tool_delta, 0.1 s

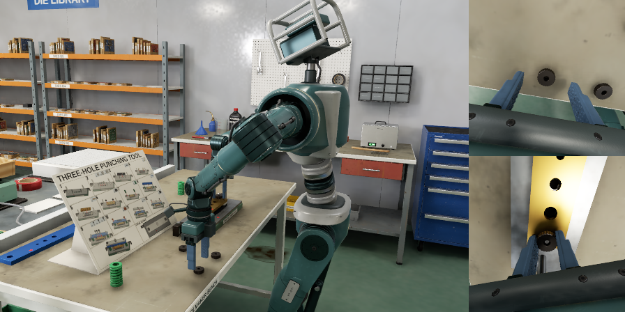R -49 486 1520, 0 100 0, -100 0 -2, 27. L -87 519 1035, 0 100 0, 38 0 92, 68. Base. Camera 561, 1 21 98, 100 -2 0

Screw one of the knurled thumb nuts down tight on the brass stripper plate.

R500499500501500524473 L500500500 B500500500
